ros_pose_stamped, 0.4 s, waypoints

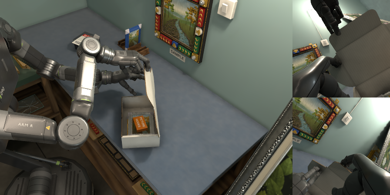R 563 50 268, 41 1 -91, 91 4 41, 59, tips 15 11 125, 24 86 126, 6 85 126, -10 40 66, -21 39 59. L 580 108 136, 79 -19 -58, -59 4 -81, 96, tips 15 8 124, 24 -105 124, 6 -105 126, -10 -41 66, -21 -39 60. Base. Camera 494 -769 928, 9 71 -70, 99 -13 0
right_pose: {position: {x: 0.5632, y: 0.0502, z: 0.2680}, orientation: {x: 0.676, y: 0.707, z: 0.149, w: 0.145}}
right_gripper: {position: 0.0592}
right_thumb: {thumb_x: 0.0152, thumb_y: 0.0114, thumb_z: 0.1246}
right_index: {index_x: 0.0239, index_y: 0.0863, index_z: 0.1256}
right_middle: {middle_x: 0.0063, middle_y: 0.0849, middle_z: 0.1255}
right_ring: {ring_x: -0.0100, ring_y: 0.0400, ring_z: 0.0662}
right_little: {little_x: -0.0213, little_y: 0.0393, little_z: 0.0594}
left_pose: {position: {x: 0.5804, y: 0.1084, z: 0.1355}, orientation: {x: -0.584, y: 0.672, z: -0.373, w: 0.263}}
left_gripper: {position: 0.0960}
left_thumb: {thumb_x: 0.0147, thumb_y: 0.0081, thumb_z: 0.1243}
left_index: {index_x: 0.0237, index_y: -0.1054, index_z: 0.1244}
left_middle: {middle_x: 0.0062, middle_y: -0.1054, middle_z: 0.1255}
left_ring: {ring_x: -0.0096, ring_y: -0.0406, ring_z: 0.0664}
left_little: {little_x: -0.0210, little_y: -0.0394, little_z: 0.0599}
base: {forward: 0.0000, left: 0.0000, turn_left: 0.000}

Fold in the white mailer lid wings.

right_pose: {position: {x: 0.5272, y: 0.0533, z: 0.2407}, orientation: {x: 0.687, y: 0.716, z: 0.091, w: 0.088}}
right_gripper: {position: 0.0457}
right_thumb: {thumb_x: 0.0153, thumb_y: 0.0117, thumb_z: 0.1246}
right_index: {index_x: 0.0239, index_y: 0.0810, index_z: 0.1256}
right_middle: {middle_x: 0.0062, middle_y: 0.0813, middle_z: 0.1257}
right_ring: {ring_x: -0.0101, ring_y: 0.0401, ring_z: 0.0665}
right_little: {little_x: -0.0206, little_y: 0.0393, little_z: 0.0595}
left_pose: {position: {x: 0.5819, y: 0.1079, z: 0.1273}, orientation: {x: -0.585, y: 0.671, z: -0.371, w: 0.264}}
left_thumb: {thumb_x: 0.0167, thumb_y: 0.0253, thumb_z: 0.1177}
left_index: {index_x: 0.0237, index_y: -0.1064, index_z: 0.1248}
left_middle: {middle_x: 0.0064, middle_y: -0.1069, middle_z: 0.1258}
left_little: {little_x: -0.0216, little_y: -0.0395, little_z: 0.0594}
base: {forward: -0.0003, left: 0.0001, turn_left: 0.000}
